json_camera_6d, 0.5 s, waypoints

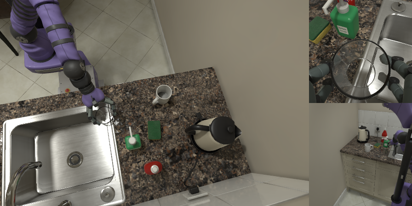R -227 60 809, 31 75 59, -83 51 -22, 65, tips 19 -40 146, 18 41 146, -18 40 146, -18 -39 146. Camera 1060, 7 -30 -95
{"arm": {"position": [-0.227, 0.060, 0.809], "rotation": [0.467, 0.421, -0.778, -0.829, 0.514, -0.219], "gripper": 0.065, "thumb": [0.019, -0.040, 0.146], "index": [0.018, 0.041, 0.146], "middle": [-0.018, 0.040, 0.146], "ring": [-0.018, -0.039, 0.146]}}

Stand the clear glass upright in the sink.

{"arm": {"position": [-0.327, 0.183, 0.791], "rotation": [0.214, 0.516, -0.830, -0.973, 0.191, -0.133], "gripper": 0.050, "thumb": [0.019, -0.017, 0.141], "index": [0.018, 0.006, 0.137], "middle": [-0.018, 0.005, 0.137], "ring": [-0.018, -0.006, 0.138]}}
